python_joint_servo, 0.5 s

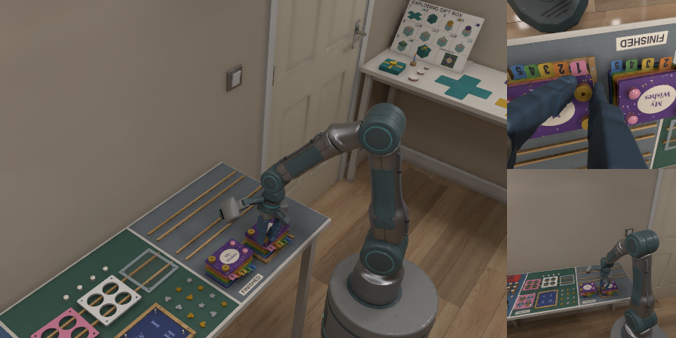R joints 5 6 133 10 36 31, 410 -9 881, 10 10 -99, 69 71 14, 22. Torso joints 58. Base. Camera 90 1227 2148, 22 -76 -61, -95 -31 4
arm.servo_j([0.094, 0.098, 2.330, 0.183, 0.627, 0.538])
arm.gripper.move(0.022)
torso.move(0.058)
base.move(0.000, 0.000, 0.000)

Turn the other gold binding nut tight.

arm.servo_j([0.022, 0.082, 2.346, -0.085, 0.575, 1.930])
arm.gripper.move(0.020)
